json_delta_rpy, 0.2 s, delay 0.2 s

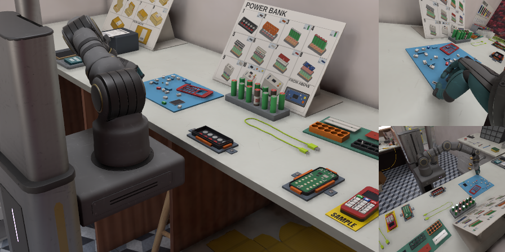R 394 464 25, 42 23 -88, 47 -88 0, 7, tips 15 26 91, 15 53 92, 5 37 63. Base. Camera -480 -923 640, 56 70 -44, 78 -63 0

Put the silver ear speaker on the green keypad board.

{"arm": {"position": {"x": 2.7, "y": 0.3, "z": -4.5}}}
